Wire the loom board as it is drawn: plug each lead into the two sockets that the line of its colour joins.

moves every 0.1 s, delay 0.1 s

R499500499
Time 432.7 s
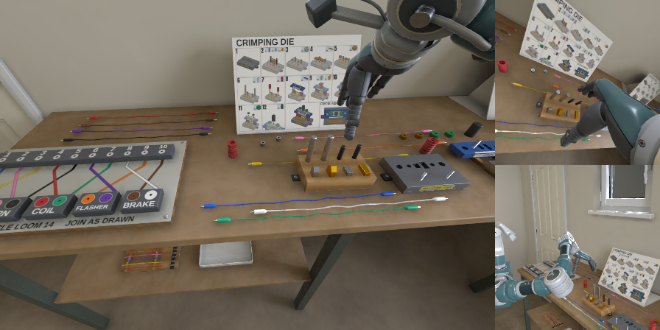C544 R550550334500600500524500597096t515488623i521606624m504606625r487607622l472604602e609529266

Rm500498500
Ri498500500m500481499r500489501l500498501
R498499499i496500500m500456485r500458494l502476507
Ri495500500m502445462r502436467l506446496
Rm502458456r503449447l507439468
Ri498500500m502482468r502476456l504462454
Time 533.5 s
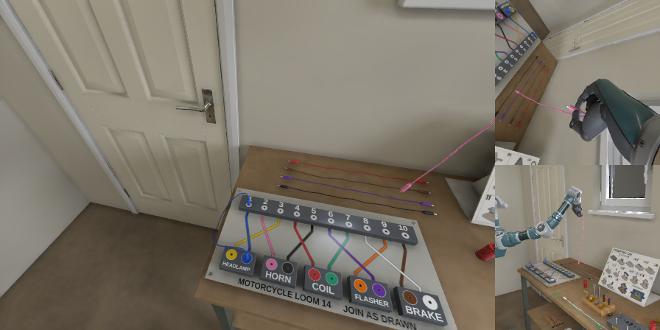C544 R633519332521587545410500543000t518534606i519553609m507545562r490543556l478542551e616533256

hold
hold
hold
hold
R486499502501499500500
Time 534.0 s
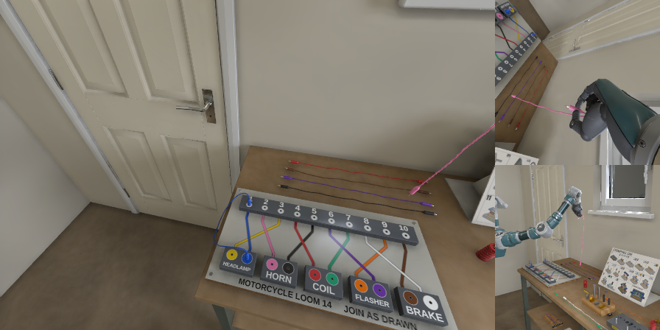C544 R633519332521587545410500543000t518534606i519553609m507545562r490543556l478542551e616533256

R473499506
R458500511501498499500
R450500514502497499500
R444500515502496499500
R443499515502496499500t501506497
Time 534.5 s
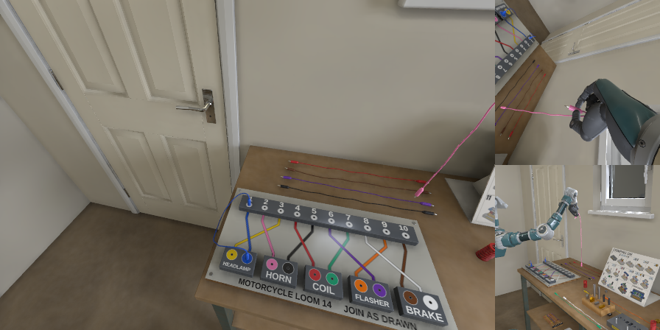C544 R619519337521586547408501540000t518534606i519553609m507545562r490543556l478542551e616537258

R443499515503496499500t501505497i501494497e493505514
R443500515503497500500e492505514
R443500515502497500500e490501515
R443500516502496500500e487500518
R443499516503496499500e484500521
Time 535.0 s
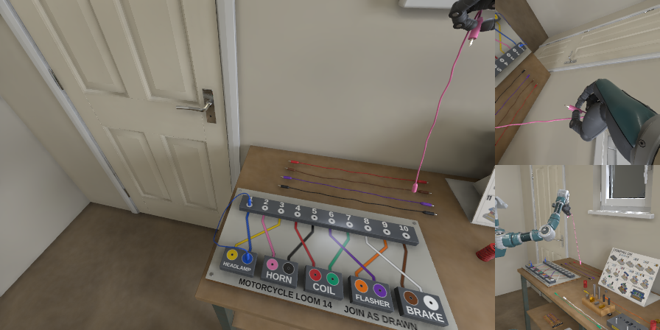C544 R590519345520584551406501535000t519534606i519553609m507545562r490543556l478542551e612540266

R443500516503496499500e482501522
R443500515502496499500e480499522
R443500515502497500500e479497521
R443500516503497500500
R445500517503497500500
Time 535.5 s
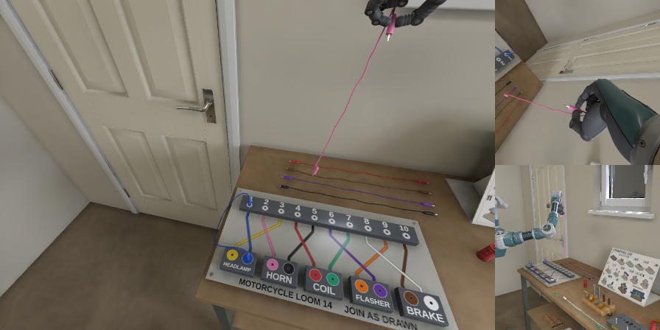C544 R562519354517581556404501529000t519534606i519553609m507545562r490543556l478542551e602538277

R448501519503496499500
R452503520502497499500
R460504519502497500500
R467504518502498500500
R473504518502498500500
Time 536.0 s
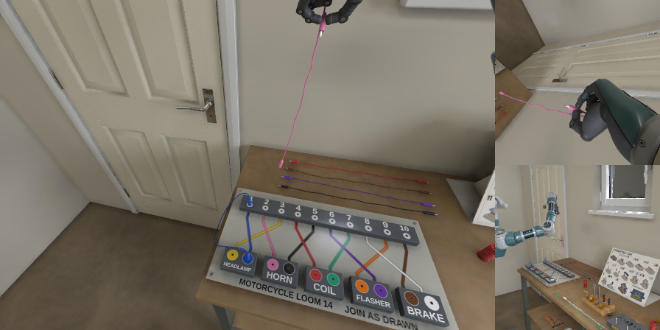C544 R537520364515579560403501524000t519534606i519553609m507545562r490543556l478542551e589536287

R473504518502498500500
R473505519502498500500
R474506520502498499500
R475506521502498500500
R476506522502498500500
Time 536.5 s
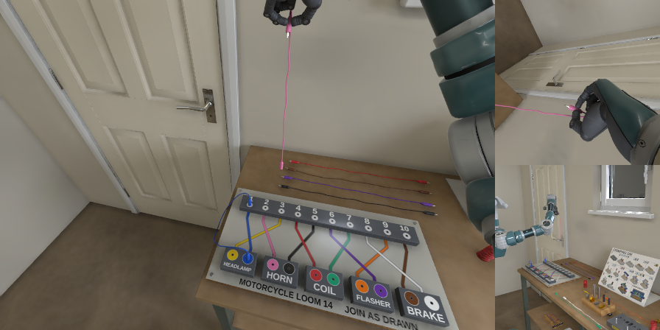C544 R524523375513577562402500520000t519534606i519553609m507545562r490543556l478542551e578536293

R476507522502498500500
R476507522502498499500e476494506
R476508521502498499500e476495505
R479511519502498500500t500506497i501494496e477501506
R491521511502498500500t500505497i501494497e494514505
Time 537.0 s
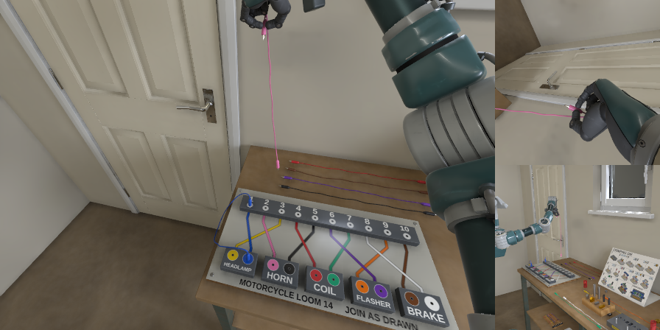C544 R513527387511576565401501517000t519534606i519553609m507545562r490543556l478542551e566534296

R506529500
R524532487
R536530476
R543523470t500506497i501494496
R545516467t500507496i501492495
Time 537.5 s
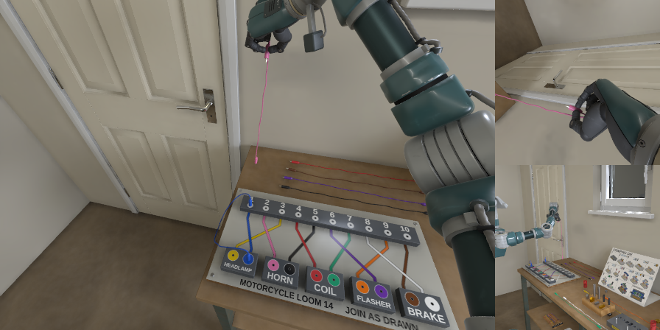C544 R518541385510574566401500515000t518534606i519553609m507545562r490543556l478542551e575546295

R546513467t501508496i502491495
R545514468t501509495i502490494
R545518469501498500500t501511494i502489493e541521469
R544522470502496500500t501512493i501488492e540524464
R542527471503494499500
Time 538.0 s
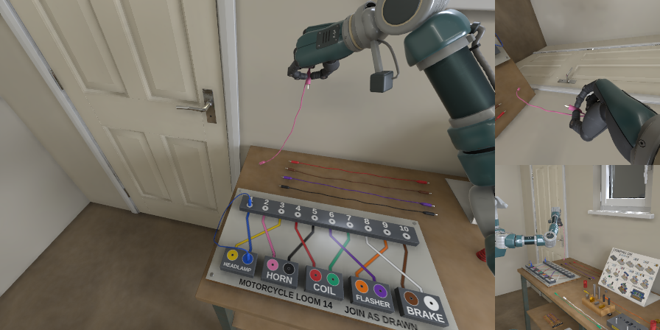C544 R541549369509574567401500514000t519534606i521553609m507545562r490543556l478542551e598558282

R540531472503493499500
R539534474504492499500
R538536474504492500500
R536539476504492500500t501510494i501490493
R532542478504492500500t501509495i501491494
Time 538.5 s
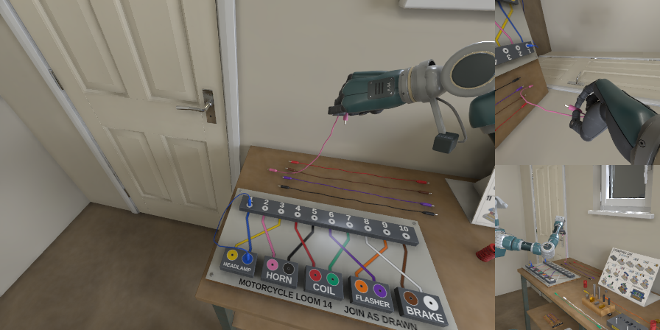C544 R562565356501569573400500502000t518534606i520553609m507545562r490543556l478542551e614573261

R527547482504493500500t500505497i500494496r500501499
R520551486504492500500e508521464
R509554489505492500500
R496553491505491500500t501505497
R475542493505491500500
